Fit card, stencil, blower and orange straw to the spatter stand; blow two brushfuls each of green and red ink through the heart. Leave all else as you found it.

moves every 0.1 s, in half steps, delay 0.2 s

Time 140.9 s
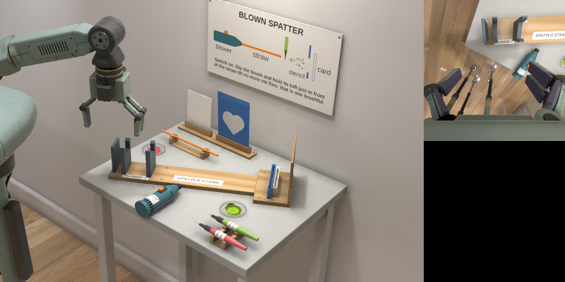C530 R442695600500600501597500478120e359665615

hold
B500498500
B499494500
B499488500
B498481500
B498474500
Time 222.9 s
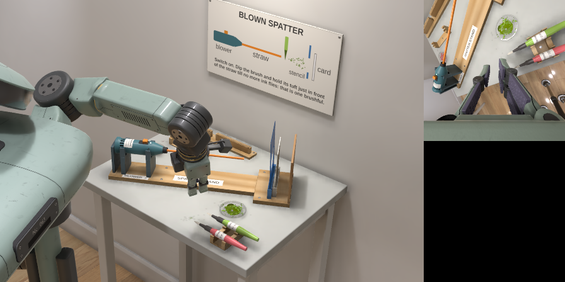C530 R492709564504589546535541416018e416666584

R439486584492448474500e397502488
R439490584492448474500
R439494584493448476500
R436494586493448476500
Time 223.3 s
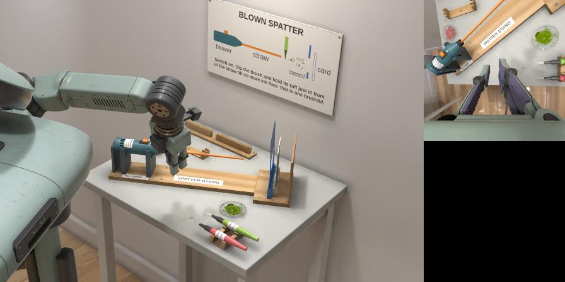C530 R479706582505591542571526435018e394667583

R436496584492448477500
R440500579492452477500
R453504567496462482500
R466510552497472486500
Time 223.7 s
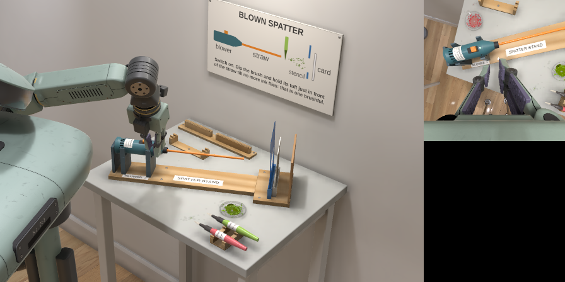C530 R466705599506592538593509465018e377673581

R485520531499486493500
R495526518
R501520507
hold
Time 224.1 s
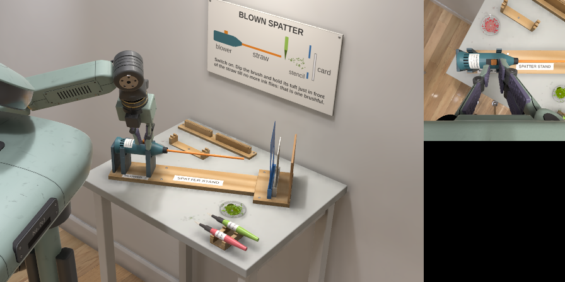C530 R460708609507593537598499481018e369677579

R500500500
hold
hold
hold
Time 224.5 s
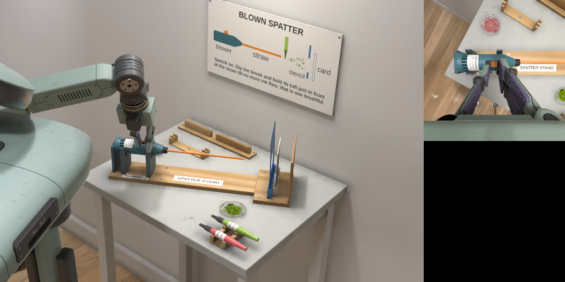C530 R460710610507593537598500481018e369679579

R494500503
R487500504e486488488
R484498504499500501500e485478484
R484498501e486480486
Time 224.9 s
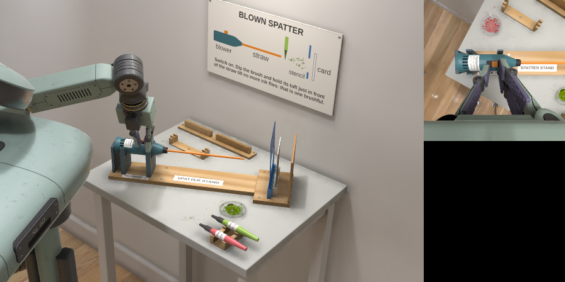C530 R459710610507593537598500481018e369679579

R486500503e490488490
hold
hold
hold
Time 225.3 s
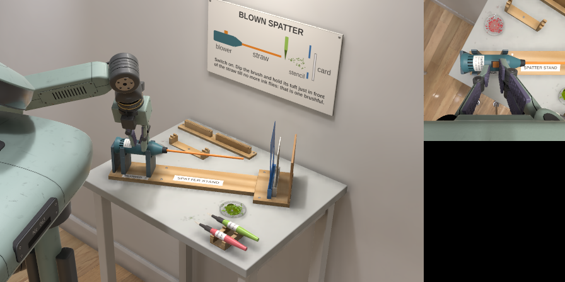C530 R457709610507593537598500481018e366675576

hold
R500476489503498500540
R501452475506498500540
R498436458516500496540
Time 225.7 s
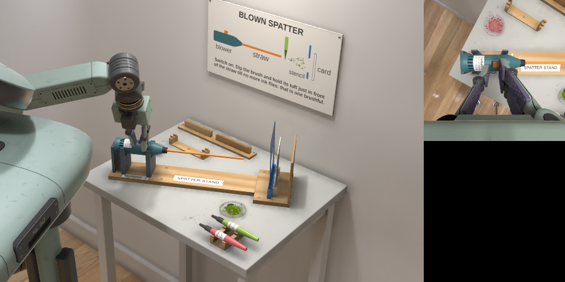C530 R457709610507593537598500481018e366675576

R493434449526500495540
R487432443533498494540
R488434442535498494540
R490444449531500495538e482474473
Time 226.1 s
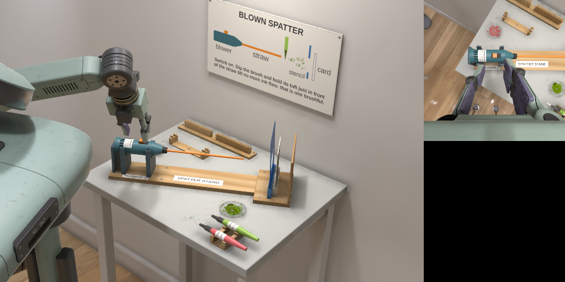C530 R456696601509587549598500482042e364668572

R491460462521500496500
R495478480511500497500
hold
hold
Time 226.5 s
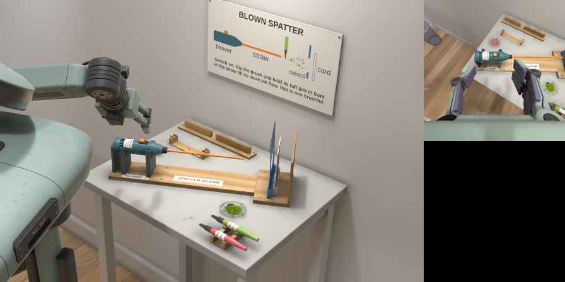C530 R453685592512575565598500482078e360662566

hold
hold
hold
hold
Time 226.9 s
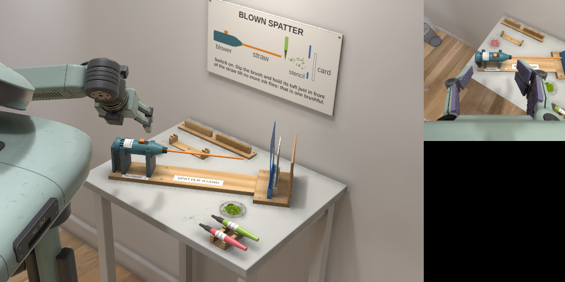C530 R453685592512574566598500482085e360662565

hold
hold
hold
hold
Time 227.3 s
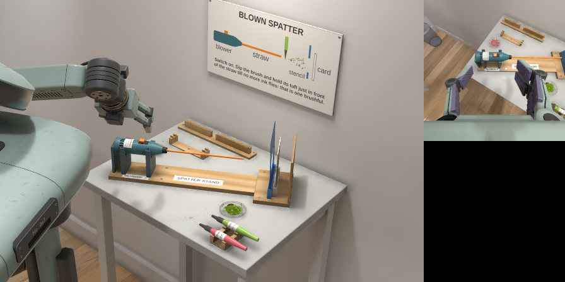C530 R453685592512574566598500482085e360662565

hold
hold
hold
hold
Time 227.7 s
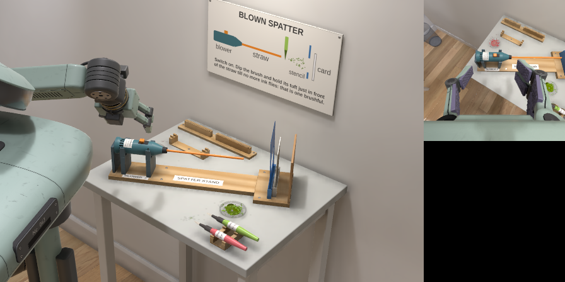C530 R453685592512574566598500482085e360662565

hold
hold
hold
hold
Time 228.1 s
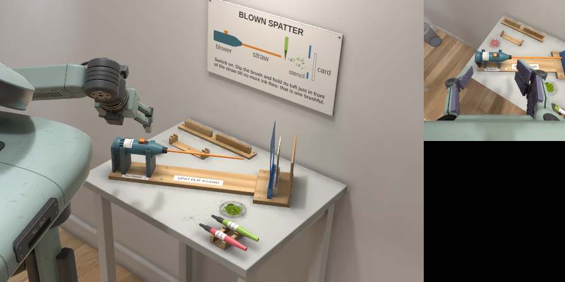C530 R453685592512574566598500482085e360662565

done
